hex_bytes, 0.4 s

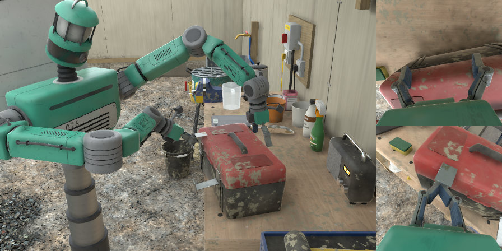R 0 585 1238, 73 58 37, 46 -1 -89, 0. L 267 590 1233, 15 99 4, 22 0 -98, 114. Base. Camera 1630, -1 39 92, 100 4 0

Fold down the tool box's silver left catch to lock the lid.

8BD8548E4800800800FFF74B7FF7EF80080080003C800800800
